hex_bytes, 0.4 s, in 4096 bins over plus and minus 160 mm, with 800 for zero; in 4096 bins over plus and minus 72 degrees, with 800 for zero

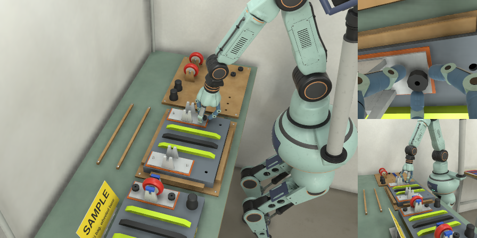R 111 1020 1121, -13 99 5, 54 11 -83, 32, tips 0 -24 147, 21 12 147, -21 12 147. Base. Camera 1074, 1 68 73, 100 -1 0

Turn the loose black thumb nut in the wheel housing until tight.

8008008008037F9352C55800800800800800800800800800800800800
